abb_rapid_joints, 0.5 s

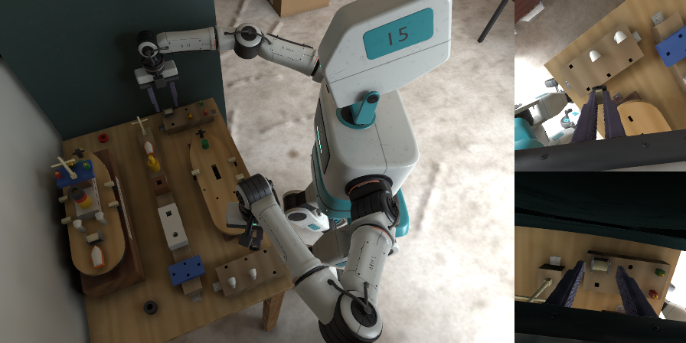R joints 104 20 -112 31 -68 93 -101, 639 -296 83, 0 0 -100, -94 -35 0, 58. L joints 134 59 -113 126 -64 91 -34, 338 243 120, 0 1 -100, 99 -11 0, 11. Torso joints 229. Base. Camera 346 599 1011, -2 -54 -84, -100 4 0
T_ROB_R: MoveAbsJ [104.3,19.5,-112.3,31.2,-68.4,92.7,-100.9], vmax, fine, tool0;
T_ROB_R: g_MoveTo 57.7;
T_ROB_L: MoveAbsJ [133.6,58.9,-113.2,125.6,-64.2,90.8,-34.0], vmax, fine, tool0;
T_ROB_L: g_MoveTo 10.9;
Set_torso [228.7];
Set_base [0.0,0.0,0.0];

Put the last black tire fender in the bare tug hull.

T_ROB_R: MoveAbsJ [104.2,19.5,-112.3,31.2,-68.3,92.6,-100.9], vmax, fine, tool0;
T_ROB_L: MoveAbsJ [126.5,43.1,-109.6,113.9,-64.5,85.9,-52.4], vmax, fine, tool0;
T_ROB_L: g_MoveTo 0.0;
Set_torso [229.6];
Set_base [-0.1,0.0,0.0];
